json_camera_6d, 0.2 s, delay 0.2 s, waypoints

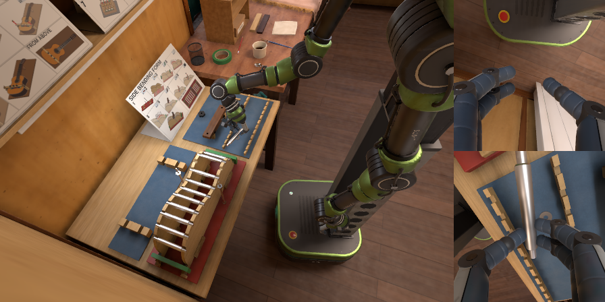R 57 -91 1210, 14 57 81, -75 -47 46, 9, tips 0 -12 144, 12 14 146, -12 14 145. L 455 346 1147, 10 56 82, 99 2 -14, 34, tips 0 26 146, 12 -25 147, -12 -25 147. Base. Camera 1846, -10 -55 -83
{"right": {"position": [0.057, -0.091, 1.210], "rotation": [-0.642, 0.675, -0.364, -0.753, -0.466, 0.464], "gripper": 0.009, "thumb": [0.000, -0.012, 0.144], "index": [0.012, 0.014, 0.146], "middle": [-0.012, 0.014, 0.145]}, "left": {"position": [0.455, 0.346, 1.147], "rotation": [0.094, -0.830, 0.549, 0.990, 0.020, -0.139], "gripper": 0.034, "thumb": [0.000, 0.026, 0.146], "index": [0.012, -0.025, 0.147], "middle": [-0.012, -0.025, 0.147]}, "base": [0.000, 0.000, 0.000]}

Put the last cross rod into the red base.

{"right": {"position": [0.022, -0.064, 1.131], "rotation": [-0.874, 0.446, -0.194, -0.473, -0.687, 0.552], "gripper": 0.000, "thumb": [0.000, 0.011, 0.131], "index": [0.012, -0.007, 0.137], "middle": [-0.012, -0.005, 0.137]}, "left": {"position": [0.455, 0.347, 1.147], "rotation": [0.094, -0.829, 0.551, 0.990, 0.021, -0.138], "gripper": 0.034, "thumb": [0.000, 0.026, 0.146], "index": [0.012, -0.025, 0.147], "middle": [-0.012, -0.025, 0.147]}, "base": [-0.001, 0.000, 0.000]}
